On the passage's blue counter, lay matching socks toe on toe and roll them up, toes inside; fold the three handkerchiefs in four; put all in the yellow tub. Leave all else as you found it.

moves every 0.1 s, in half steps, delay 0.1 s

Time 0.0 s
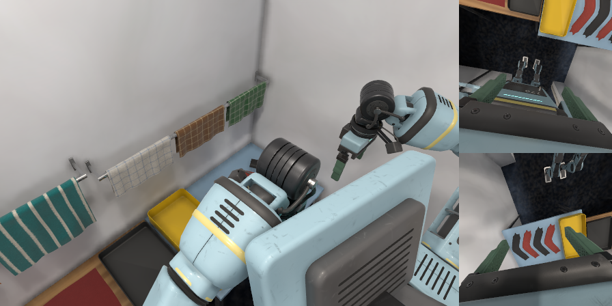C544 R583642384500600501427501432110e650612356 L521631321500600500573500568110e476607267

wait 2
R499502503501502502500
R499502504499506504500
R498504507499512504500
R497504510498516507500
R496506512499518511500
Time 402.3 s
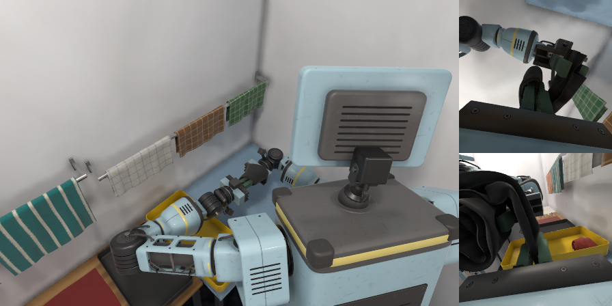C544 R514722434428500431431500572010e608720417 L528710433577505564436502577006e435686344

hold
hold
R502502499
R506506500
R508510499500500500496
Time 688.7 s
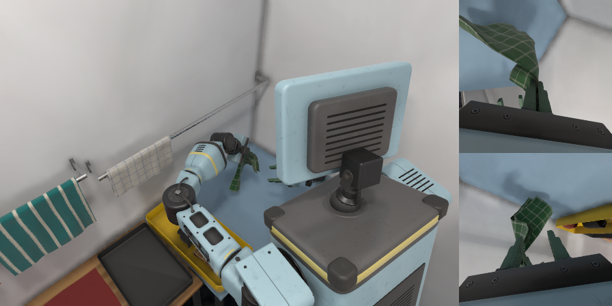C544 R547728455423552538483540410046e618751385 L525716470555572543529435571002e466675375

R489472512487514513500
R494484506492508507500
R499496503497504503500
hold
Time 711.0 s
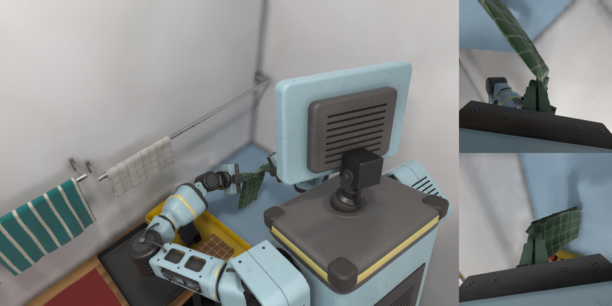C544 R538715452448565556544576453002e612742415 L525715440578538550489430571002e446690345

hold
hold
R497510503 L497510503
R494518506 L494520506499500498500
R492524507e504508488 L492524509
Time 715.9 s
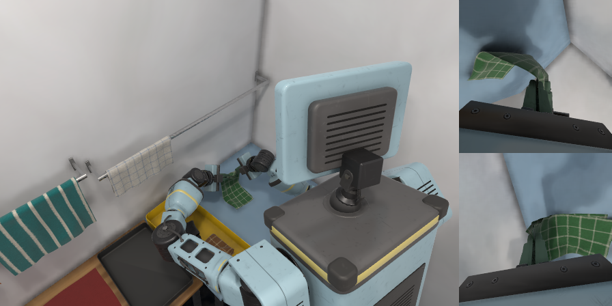C544 R514746477456576547552564444002e601736419 L501746465563555555502428569002e459700360

R505516490501498502500 L507516489498510507500
R506516487 L507516489498510507500
R506516487503498501500 L506516487496512508500
R506514487e509514484 L506516487496512508500
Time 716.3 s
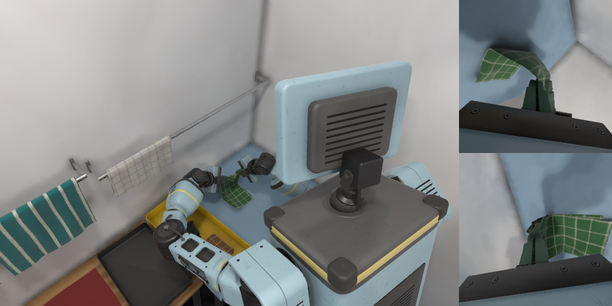C544 R515749475455576547552565445002e604738418 L503749463564558550510429570002e460700360

R508516485501498502500e511514482 L506516487496512508500
R507516483501498502500 L508516485494512508500
R507514483503498503500 L508514485495512510500
R509518482503498503500 L507516483493512511500
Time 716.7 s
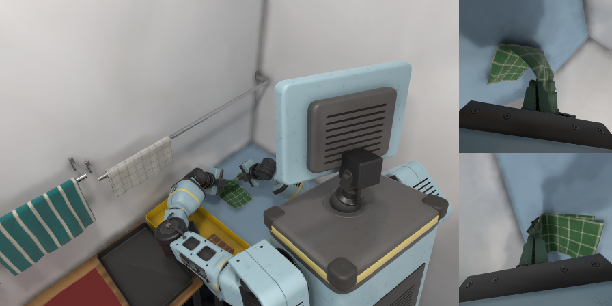C544 R516752472454575547552566446002e606740414 L504753460564564543520433571002e461699362

R509518482 L508516480493512511500
R508514480503498501500 L507516483495512510500e501488508
R506516481503496501500 L508518485494512508500
R507516483501496504500 L508516485494512508500
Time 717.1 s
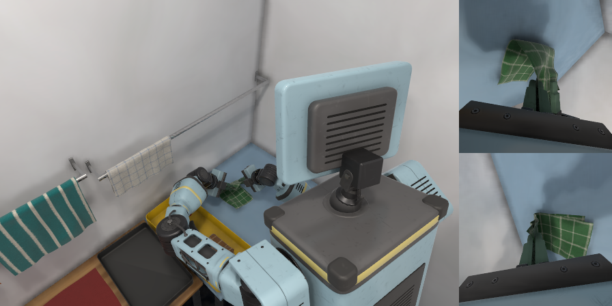C544 R518756468452573548552568448002e610743411 L506756456562570534531438572002e461698364

R506516487501498504500 L508516487494510508500
R506516487503498503500 L506516487494508508500
R504514488 L504516488496506508500
R504514488501498502500 L502516489496506508500
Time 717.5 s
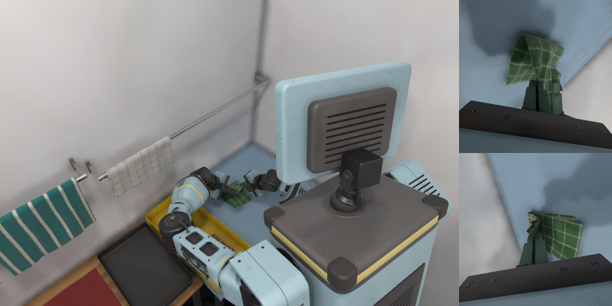C544 R520759464449571548551570451002e614745408 L507760453560575526540443571002e463697366

R504516488501498502500 L503516490496506508500
R505518490503498501500 L506516492496506508500
R506516492503498501500 L506516492496506508500
R505514490501498502500 L504514492496506508500
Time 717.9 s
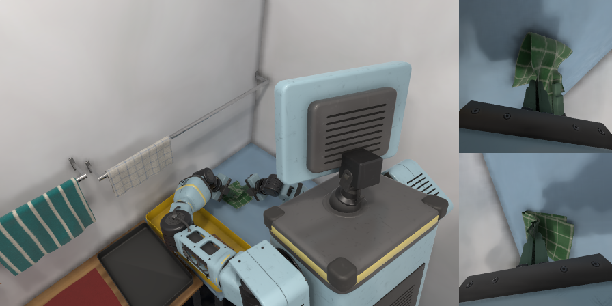C544 R520763462448570549551572453002e617747406 L508763451557579522546447571002e464697367

R503514490501498504500 L502514493496506506500
R502514493 L502514493496506506500
R503510495 L503510495
hold
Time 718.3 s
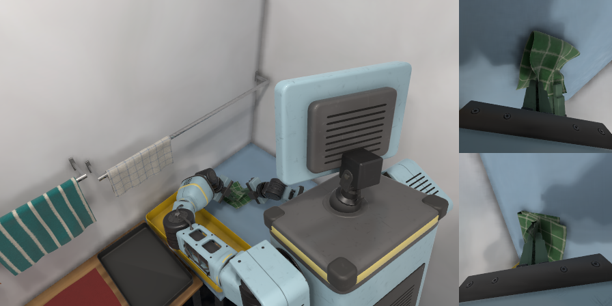C544 R521766460446568549551573454002e620748404 L509766449554582517552451570002e465697368

R500500500
hold
hold
R502504499503498501500 L502504499
R501508497 L503508497501500502500
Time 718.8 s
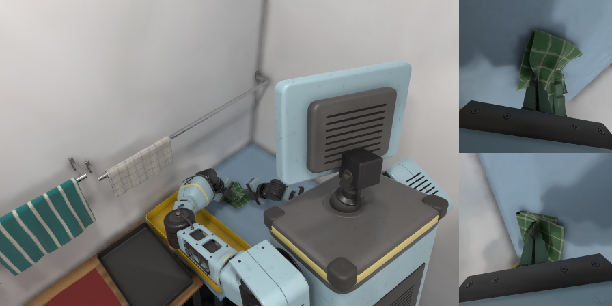C544 R521766460446568549551573454002e620748404 L509767449554583516552452570002e465697369

R503510497501496502500 L505510496
R504508499501496502500 L503508495
R504510499503496501500 L503510495
R503510497503496501500 L503510497503500501500
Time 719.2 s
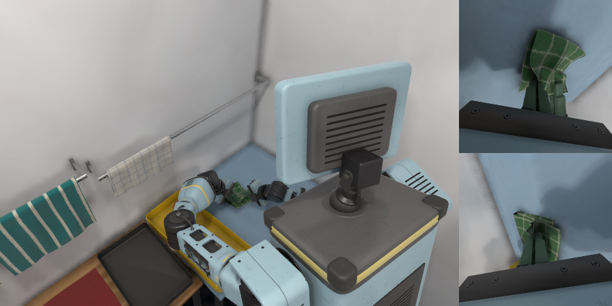C544 R522768460444567548551574457002e622748404 L510769448553583517553452570002e465697368

R503510497501496502500 L505508496
R503508497 L503508497
R502506499501498502500
L502502499
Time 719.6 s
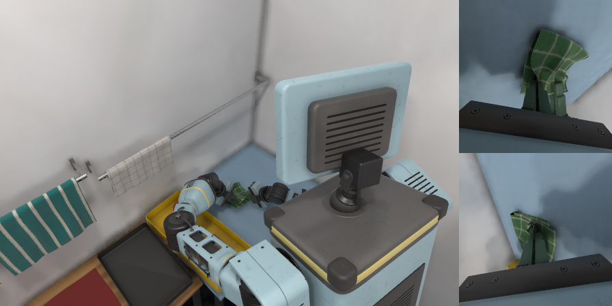C544 R523770459442566547551575458002e624748403 L510770448553583518553452570002e465698367

hold
hold
R498498501500500500510 L503500501500500500510
R495496504500500500512 L504498505500500500512
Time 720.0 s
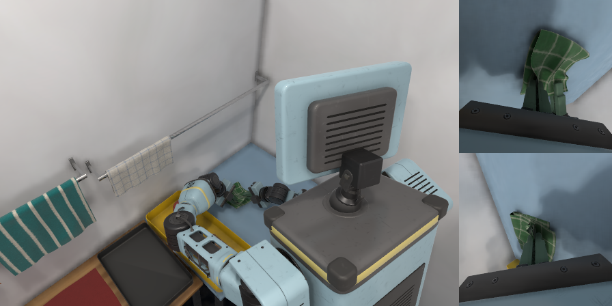C544 R523770459441566547551576459002e625748403 L511770448553583518553452570003e465699367

R495494504 L504496505
R499494503 L501496504
R502494499 L499494503
R503494497 L496492501
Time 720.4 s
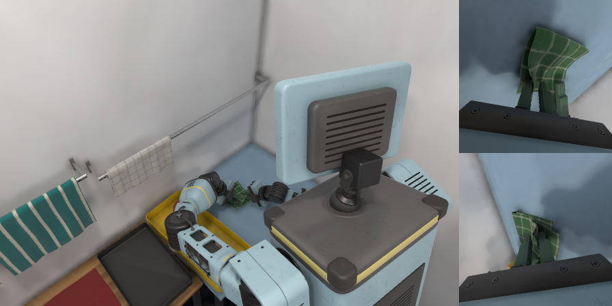C544 R522769460441566547551576459014e624748404 L511770448553583517553452570014e466698368

R506494494 L493492498
R510494492500500500503 L492492496500500500503e493488498
R511492490 L490488497
R513492489500500500503 L490486497
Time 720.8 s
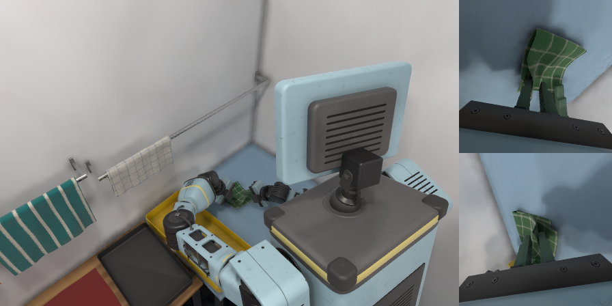C544 R524768458441565547551576459017e625748403 L510768448553583518553451570017e465697368

R513492489 L488486496
R514490491 L488484496500500500503
R512486492 L488480496
R511482490500500500504 L490478495
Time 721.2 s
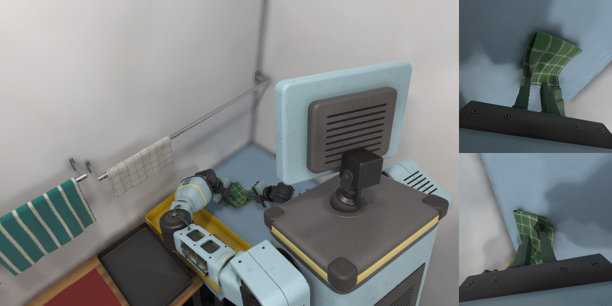C544 R526766456441566547551576459018e628748402 L508765447553583518553451570020e463695367

R513476489 L488472496
R513476489e504504492 L488472496
R506484494 L493482498
L497494499500500500503
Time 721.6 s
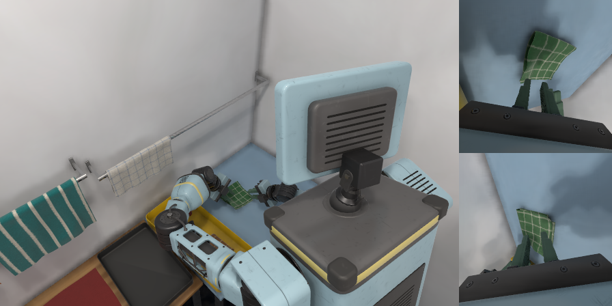C544 R529761454441565547551576459022e630749402 L505759446553583518553451569020e460692365

hold
R500500500
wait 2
R506494504497504503500 L499502509504514505500
R509488508494506508503 L499504515510528511500
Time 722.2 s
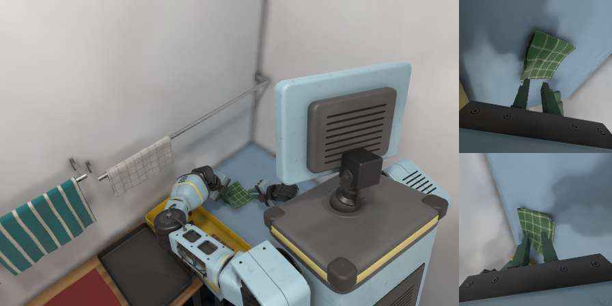C544 R529760454441565547551576459022e630749401 L505759446553583518553451569023e459692364

R511486509491506511500 L499504517513534513500
R511486509491506511500 L498504518515536512503
R509484508493506511500 L498502518515536512500
R510484509493506511503 L495504516513534513500e524490526
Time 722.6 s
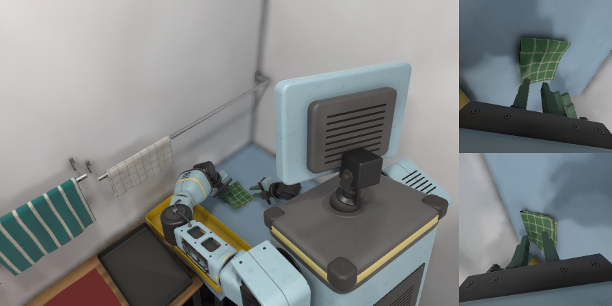C544 R531758455439564547545576453025e631749401 L505759449550586514569451554023e464692369

R510486509491506511500 L496502518513534513500
R511486509491508511500 L498504518513534513500
R511486507492508509500 L498504518515534512500
R509484508492506509503 L497504516515534514503
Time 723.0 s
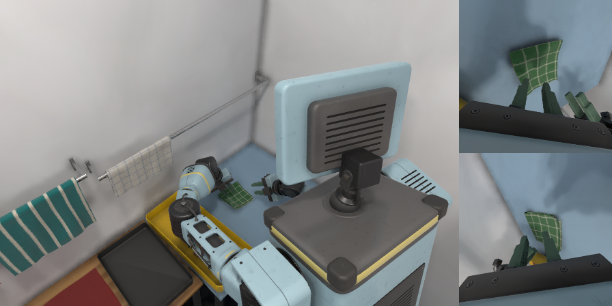C544 R533755457436561546535577446028e633749400 L504760453544589509585455526026e469691375

R509484508493506511500 L498502518513534514500
R511484509493506511500 L498502518513534513500
R511486509491506511500 L498502518513534513500
R510486509491506511503 L497504516515534512500
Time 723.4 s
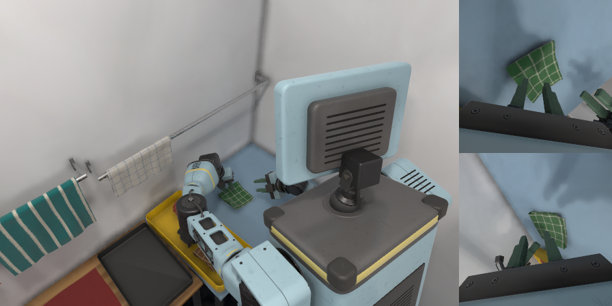C544 R536751459433559546526576441031e634749399 L503761457538592508593462498029e474690379

R510486509492506509500 L495504516515534512500
R510484509492506509500 L496504518513534513503
R509484508491508511500 L498504518513534513500
R511486507491508511503 L498502518513534513500
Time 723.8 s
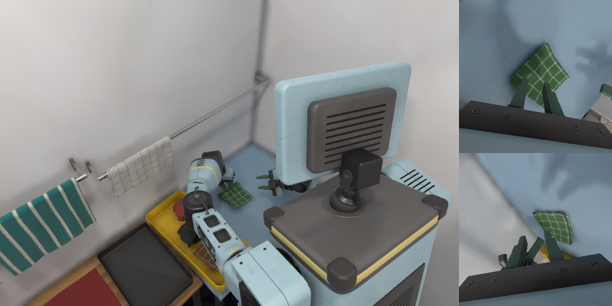C544 R538748461431557545518574435034e635750398 L502762461531595509592472471032e479690382

R511486507493506511500 L497502516515534512500e517492511
R510484509493506511500 L498504518515534512503e514490510
R510484509493506511500 L496504518515532514500e513496508
R509488508491506510503 L499506517513534513500e515502508
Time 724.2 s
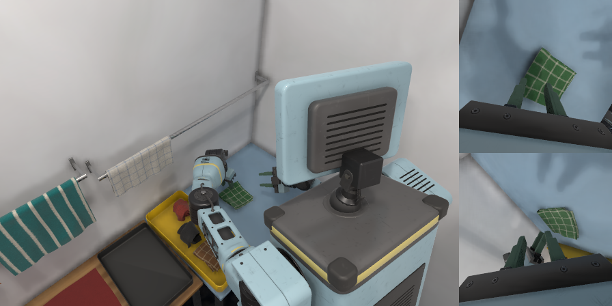C544 R540745462429553546509571431037e636750397 L502762464526596511584483449035e483689384

R510484509491506511500 L498500518513534513500e513498506
R511488507492506509500 L498506513512532511500e510502505
R506490504496504506500 L497500510509520508500
R501496502
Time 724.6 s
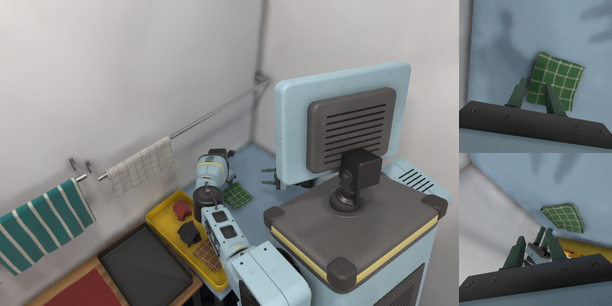C544 R542742464427550546500567426040e636750396 L502763468519597515568498426035e486689385

hold
hold
L501512502
L503526501
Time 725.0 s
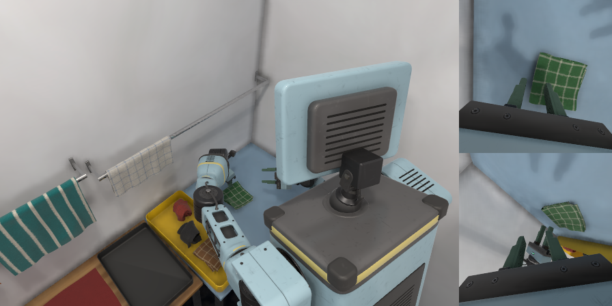C544 R542741464427550546499566425040e636750396 L501763468518597516566500425035e486689385

L504532501
L503526501
L503522501
L503520501
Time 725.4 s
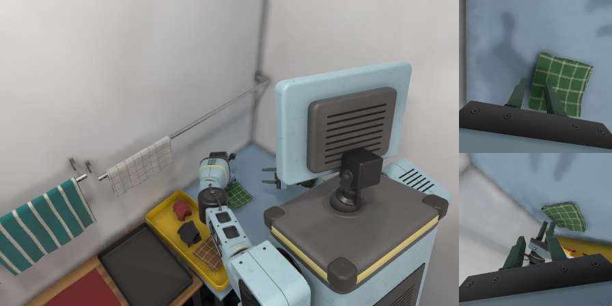C544 R543741464427550546499566425040e636750396 L502769468519597516566500425035e490692386

L503516501
L500512500
L500508500
L500506500
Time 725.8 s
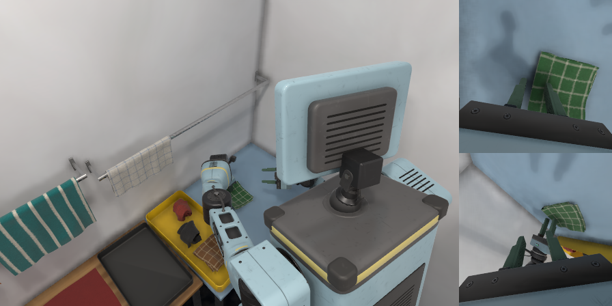C544 R543741464427550546499566425040e636750396 L502772468519597516566500425035e493695387

L501506502
hold
L500502500
hold
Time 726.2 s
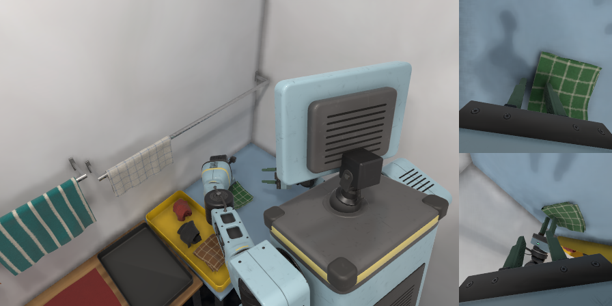C544 R543741464427550546499566425040e636750396 L502773469518597516566500425035e495695387

hold
hold
L501500497500500500496
L503502495
L503502495500500500496
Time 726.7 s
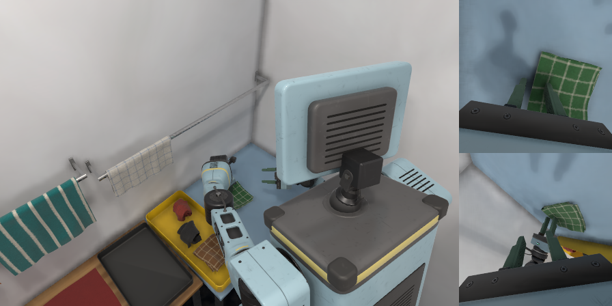C544 R543741464427550546499566425040e636750396 L502773468518597516566500425032e494695387

L505500496
L505500496500500500496
L504500494
L503500495500500500496
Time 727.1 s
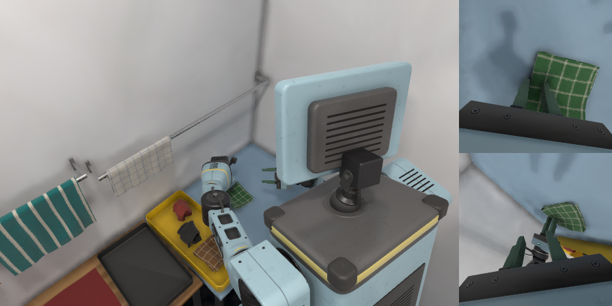C544 R543741464427550546499566425040e636750396 L503774467518597516566500425024e492695386

L503500495
L505500496500500500496
L505500496
L504502494500500500496
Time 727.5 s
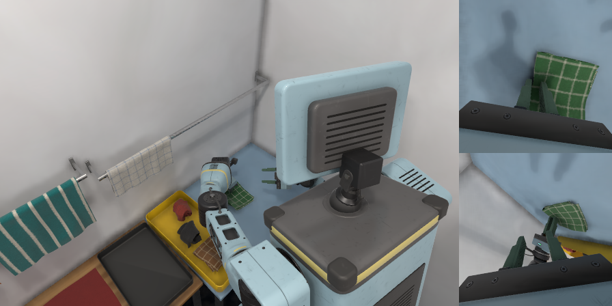C544 R542741464427550546499566425040e636750396 L504774467518597516566500425016e489695385

L503500495
L503502497500500500497
hold
L502502499500500500497
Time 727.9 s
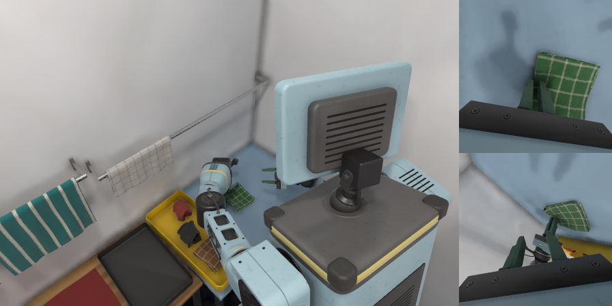C544 R542741464427550546499566425040e636750396 L504773466518597516566500425010e488695384

hold
hold
L502502499500500500497
hold
